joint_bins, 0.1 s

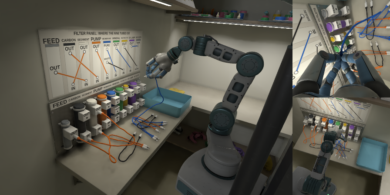R joints 58 -72 -17 104 -7 49 -115, 549 -3 1208, 64 25 -73, -63 72 -30, 4, tips 0 -15 155, 14 0 155, 0 8 153, -8 0 152. Torso joints 578. Base. Camera -102 664 1472, 64 -65 -40, -68 -72 8

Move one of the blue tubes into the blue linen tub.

131 133 128 117 120 130 132 0 128 128 128 128 128 128 128 128 128 128 128 128 128 128 128 128
